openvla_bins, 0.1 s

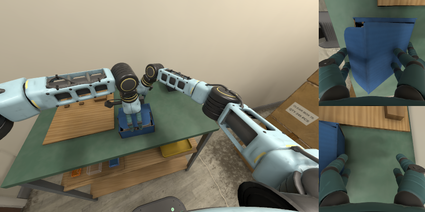R -145 -52 678, -57 48 66, -20 -87 45, 103, tips 19 -59 132, 19 59 131, -19 60 131, -19 -59 131. L -109 48 524, -3 60 80, -22 -79 58, 94, tips 19 53 131, 19 -57 131, -19 -57 131, -19 54 132. Base. Head -15 47. Camera 521, 0 -68 -73

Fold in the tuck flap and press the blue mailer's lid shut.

128 128 128 128 128 128 238 128 128 128 128 128 128 128 128 128 128 128 128 127 128 131 130 128 128 193 128 138 127 128 116 126 128 115 126 128 141 126 128 128 128 128 128
